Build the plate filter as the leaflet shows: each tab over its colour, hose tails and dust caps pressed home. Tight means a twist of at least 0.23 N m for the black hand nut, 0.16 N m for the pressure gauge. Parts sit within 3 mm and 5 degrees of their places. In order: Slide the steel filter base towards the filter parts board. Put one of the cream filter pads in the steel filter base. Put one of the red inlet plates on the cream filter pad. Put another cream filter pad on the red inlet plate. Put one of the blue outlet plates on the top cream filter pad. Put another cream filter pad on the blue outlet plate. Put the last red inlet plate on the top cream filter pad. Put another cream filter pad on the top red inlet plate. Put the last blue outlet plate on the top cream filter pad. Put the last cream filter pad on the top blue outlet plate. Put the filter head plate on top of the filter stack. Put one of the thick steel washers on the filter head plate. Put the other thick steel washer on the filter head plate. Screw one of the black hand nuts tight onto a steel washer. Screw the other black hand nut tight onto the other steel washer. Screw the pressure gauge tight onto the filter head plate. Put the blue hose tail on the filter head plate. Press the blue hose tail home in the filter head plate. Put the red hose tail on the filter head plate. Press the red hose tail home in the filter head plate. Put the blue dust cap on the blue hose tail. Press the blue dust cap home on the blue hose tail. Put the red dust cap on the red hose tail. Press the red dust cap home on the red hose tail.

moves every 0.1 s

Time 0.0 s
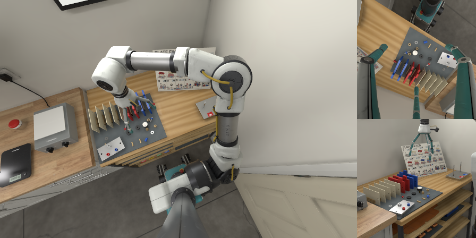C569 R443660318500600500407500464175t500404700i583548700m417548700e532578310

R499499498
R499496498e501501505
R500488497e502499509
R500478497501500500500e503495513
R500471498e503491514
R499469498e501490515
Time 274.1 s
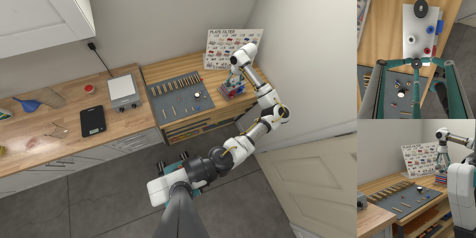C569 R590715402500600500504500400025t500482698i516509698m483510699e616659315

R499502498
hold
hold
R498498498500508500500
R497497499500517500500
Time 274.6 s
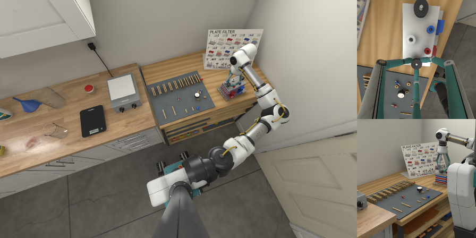C569 R590716402500600500502500400025t500481698i516509698m483510699e616659315

R497497499500536500500
R497497499500554500500i483495495m517489493
R498498498500568500500
R498498498500574500500e499499502
R498498498500576500500
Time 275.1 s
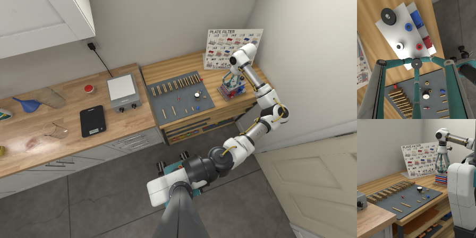C569 R589716402500600500440500420025t500481698i518508699m484510698e616659315

R498498498500577500500
R498498499500577500500i482496494m516488493
R497498499500577500500
R497498499500577500500
R498497499500578500500
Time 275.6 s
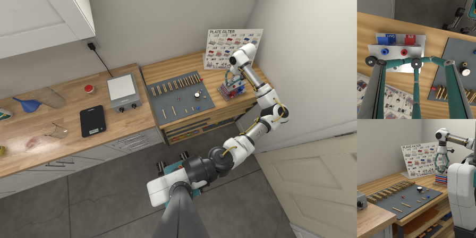C569 R589716402500600500401500510025t500481699i517508698m484509698e616659315

R498497499500578500500
R498498499500578500500e499498502
R498498499501577500500
R498497499501577500500
R498498499501577500500
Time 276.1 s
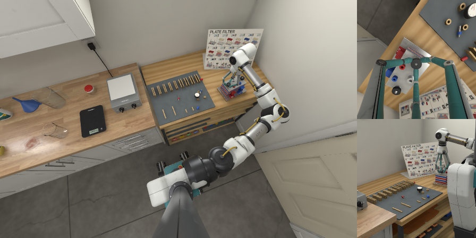C569 R589715402500600500458500591025t500481698i516509698m483508698e616658315

R498498499501578500500
R499498499500578500500
R499498499500578500500
R499498499500577500500i485495495m518491493
R499497499501577500500
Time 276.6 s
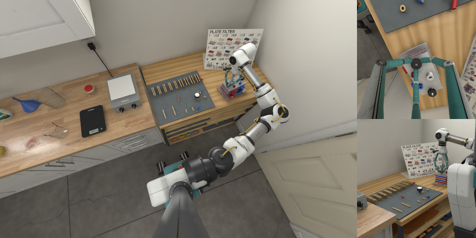C569 R589715402500600500556500583025t500481698i515509698m482509698e616659315

R499497498501577500500
R499498498501578500500e500498501
R499498498500578500500
R499498498500578500500
R499498498500577500500i484493495m518489493
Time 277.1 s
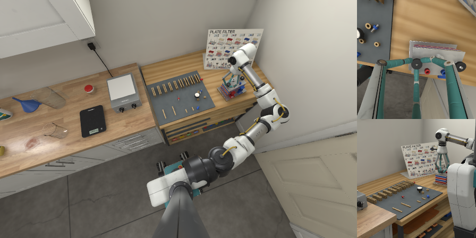C569 R589716402500600500600500494025t500482698i516510698m483510698e616659315

R499498498500574500500
R499497498500555500500
hold
hold
hold
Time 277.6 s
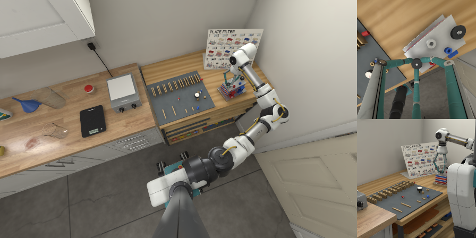C569 R589716402500600500574500433025t500482698i517509699m483510698e616659315

hold
hold
R499498498500494500500t500507498i487496496m513491495
R499498498500485500500t500502500i495499499m504497499
R499498498500471500500t500499500i501500500m499500500
